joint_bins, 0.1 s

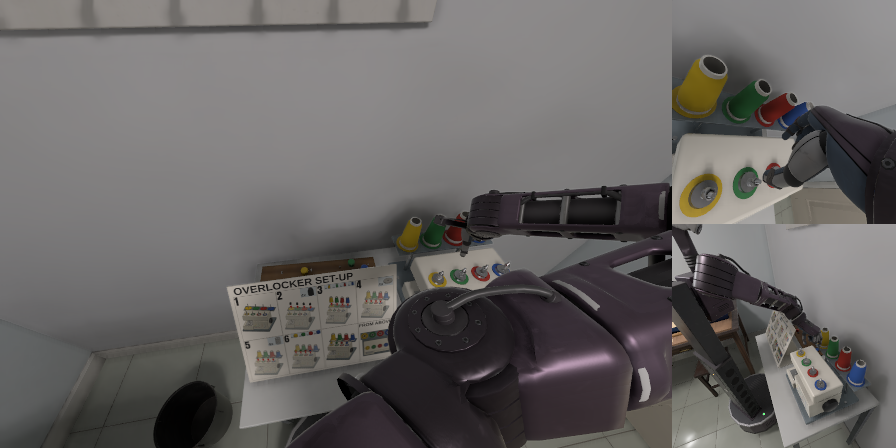R joints 58 133 -96 130 43 -58 96, 127 -547 304, -14 -3 -99, 24 -97 0, 31, tips 12 9 105, 12 69 106, 5 36 62, -8 34 55, -17 33 50. Torso joints 769. Base. Head -45 46. Camera 106 -60 752, 49 -49 -72, -71 -71 0

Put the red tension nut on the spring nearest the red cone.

134 120 122 132 119 128 128 105 128 128 128 128 128 128 128 128 128 128 128 128 128 128 128 128 128 128 128 128 128
